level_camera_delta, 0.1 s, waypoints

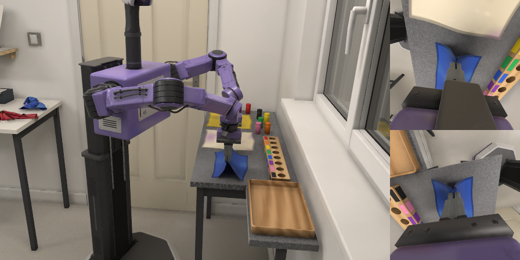R 146 633 1353, 0 100 0, -99 0 10, 3. L 170 633 1545, 0 100 0, 100 0 -10, 2. Base. Camera 1515, 1 36 93, 100 -2 0

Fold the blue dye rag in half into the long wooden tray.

R499463501500500500498 L499463500500501500498 B500500500
